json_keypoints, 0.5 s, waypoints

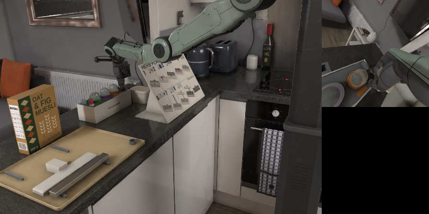R 819 -274 122, -5 -8 -100, 46 -89 5, 19, tips 20 31 149, 20 83 150, 8 54 83, -14 50 75. Base. Camera -173 976 603, 48 -80 -37, -86 -50 -4
{"arm": {"points": [824.5, -264.7, 241.4, 810.1, -256.9, 121.0, 827.8, -291.0, 122.8], "thumb": [19.5, 30.5, 148.7], "index": [19.9, 82.8, 150.1], "middle": [7.8, 53.5, 83.5], "ring": [-13.9, 50.1, 75.3]}, "base": [0.0, 0.0, 0.000]}

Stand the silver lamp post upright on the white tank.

{"arm": {"points": [803.1, -225.1, 284.8, 782.6, -211.4, 165.9, 803.5, -242.5, 164.6], "thumb": [19.6, 30.9, 148.8], "index": [19.8, 80.8, 150.0], "middle": [8.1, 53.2, 88.1], "ring": [-13.9, 48.1, 79.3]}, "base": [0.1, 0.0, 0.000]}
